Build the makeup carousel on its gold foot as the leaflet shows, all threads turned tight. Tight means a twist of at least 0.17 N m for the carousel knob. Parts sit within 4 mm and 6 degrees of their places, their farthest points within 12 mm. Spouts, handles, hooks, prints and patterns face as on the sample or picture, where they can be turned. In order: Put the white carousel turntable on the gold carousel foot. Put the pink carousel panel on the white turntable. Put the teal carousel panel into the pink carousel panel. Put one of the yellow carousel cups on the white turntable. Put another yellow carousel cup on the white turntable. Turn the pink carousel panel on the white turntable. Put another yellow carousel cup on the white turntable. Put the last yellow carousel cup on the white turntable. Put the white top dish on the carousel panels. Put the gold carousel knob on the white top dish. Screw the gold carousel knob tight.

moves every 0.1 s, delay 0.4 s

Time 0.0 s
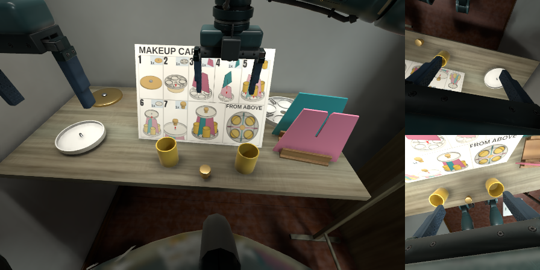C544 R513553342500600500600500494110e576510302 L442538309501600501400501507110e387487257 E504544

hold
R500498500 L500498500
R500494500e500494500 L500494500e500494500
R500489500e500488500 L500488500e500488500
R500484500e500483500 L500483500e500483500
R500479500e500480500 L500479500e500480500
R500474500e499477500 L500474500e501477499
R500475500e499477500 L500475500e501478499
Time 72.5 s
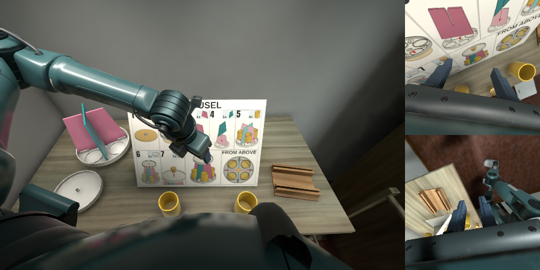C548 R612587268475597501493499400025e630538193 L499604326519595524579499439074e414533325 E519548

L539517472499517500500e546513503
L536515470499516501500e545512500
L531512473499514501500e540508498
L522508480499510501500
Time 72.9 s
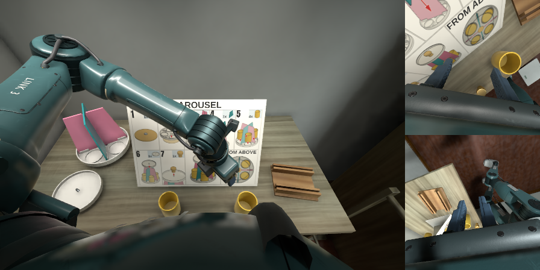C548 R612587268475597501493499400025e630538193 L518613314522596517561500421074e435538331 E519548

L512504489499506500500
L504501496
L501500499
hold
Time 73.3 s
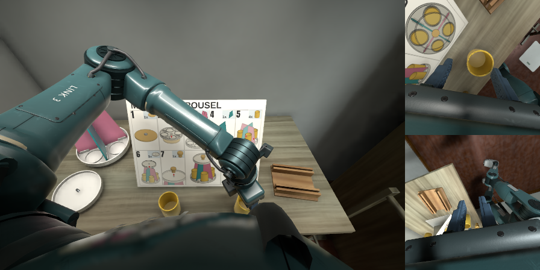C548 R612587268475597501493499400025e630538193 L533620302524597510542499409074e455543332 E519548

hold
L500507500501500499500
L499514500
L499519499
L500522499
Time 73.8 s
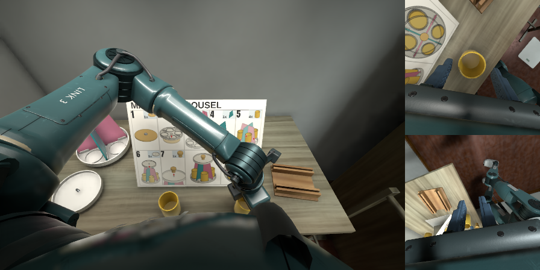C548 R612587268475597501493499400025e630538193 L535620300524597509539499408074e459544331 E519548

L501519500
L500513501501500500500
L499506500
hold
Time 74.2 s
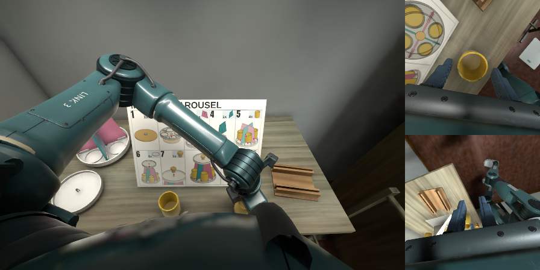C548 R612587268475597501493499400025e630538193 L535625300525596510539499408074e459548331 E519548

hold
L500500500500500500481
hold
hold
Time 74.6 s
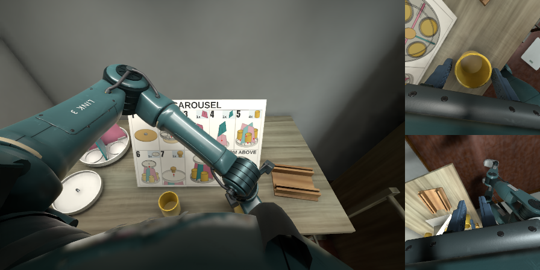C548 R612587268475597501493499400025e630538193 L535631300525596510539500408074e460552330 E519548

hold
hold
hold
L501500500500500500497
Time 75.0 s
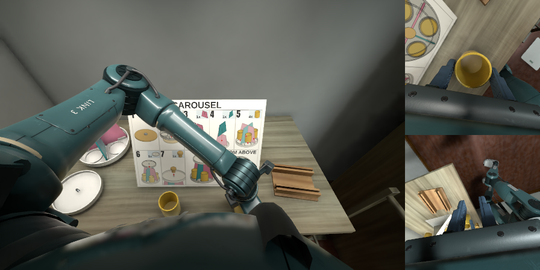C548 R612587268475597501493499400025e630538193 L535631300525596510539500408060e460552330 E519548

L501500500500500500497
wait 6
L499501500
hold
hold
L499492501
L496482502
L489476504e486481505
L479475507500501500500e474478506
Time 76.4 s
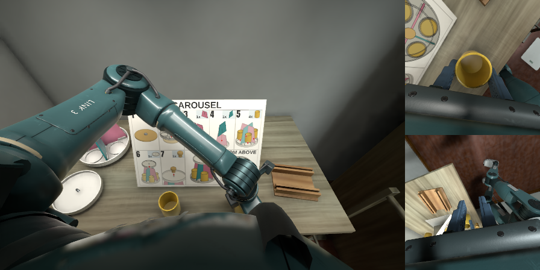C548 R612587268475597501493499400025e630538193 L535631300525596510539500408057e460552330 E519548

L467475512e462478504
L459476515500501500500e451478501
L455477516e445477497
L455477516500501500500
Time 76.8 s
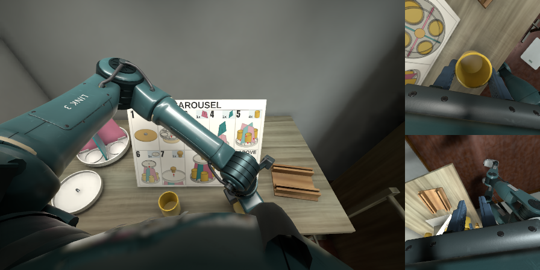C548 R612587268475597501493499400025e630538193 L532625301525596510539500408057e457547331 E519548

L454477516
L455477517499501500500
L454477517500502500500
L454478516e444487466
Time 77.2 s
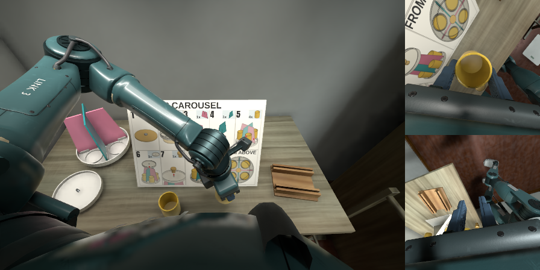C548 R612587268475597501493499400025e630538192 L516615307526596511537500407057e437538332 E519548

L454479516500501501500e447493461
L454480516e449501456
L453480516e455507453
L452480516500501501500
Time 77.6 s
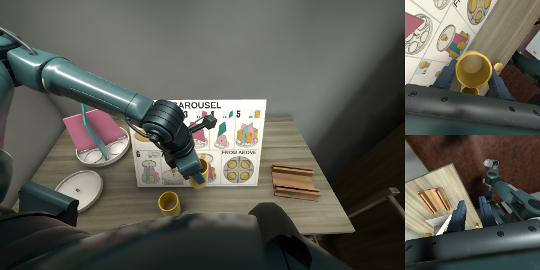C548 R612587268475597501493499400025e630538192 L496604315526596510535500406057e410531322 E519548

L451481516
L451483516
L451483516500500500500
L450484516
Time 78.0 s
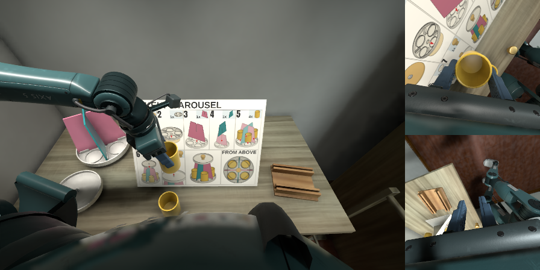C548 R612587268474597501493499400025e630538192 L475595322526596510534501406057e387530303 E519548

L449485515500501501500e491517469
L450485515
L450486514
L449487514
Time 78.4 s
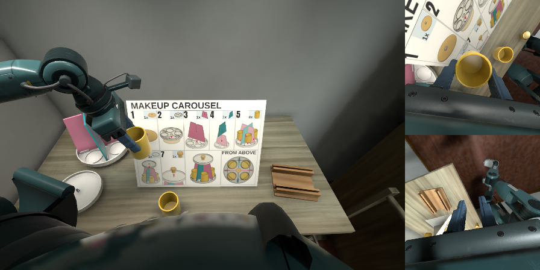C548 R612588268475597501493499400025e630538193 L454587328526596510533501406057e376537283 E519548

L449488514
L451489513e500507494
L458491511
L467493509
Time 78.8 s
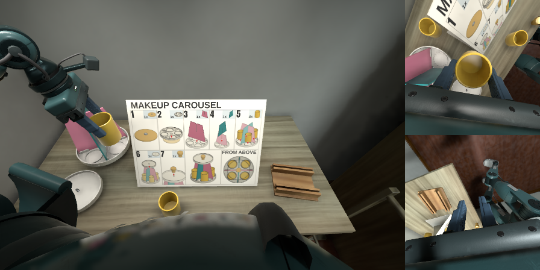C548 R612587268475597501493499400025e630538192 L432580334525596510532501405057e372543271 E519548

L475496506
L480497505
L473496508500501500500
L464496511
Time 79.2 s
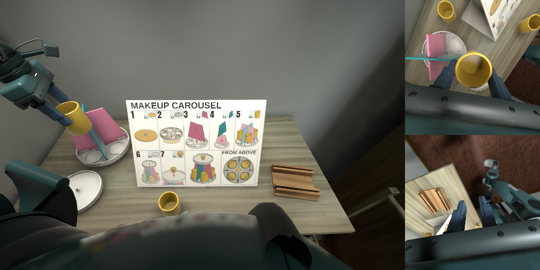C548 R612587268475597501493499400025e630538193 L411576340526596510532501405057e372546267 E519548

L455499514500503501500
L452503517500505501500e502493513
L454510521500507501500e504492520
L460518523501510501500
